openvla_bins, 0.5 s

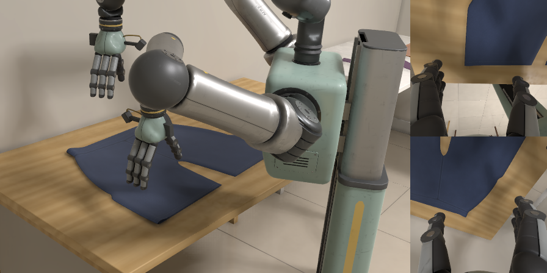R -250 -142 1419, -5 92 39, -20 38 -91, 126, tips 0 -75 145, 23 74 147, 0 74 147, -23 74 147. L -115 74 1292, 2 88 48, 61 -39 69, 126, tips 0 76 145, 23 -74 147, 0 -74 147, -23 -74 147. Base. Camera 721, 6 -92 -39

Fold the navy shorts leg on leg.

128 128 128 128 128 128 255 128 128 128 128 128 128 128 128 128 128 128 128 121 130 121 111 119 140 255 128 128 128 128 128 128 128 128 128 128 128 128 128 128 128
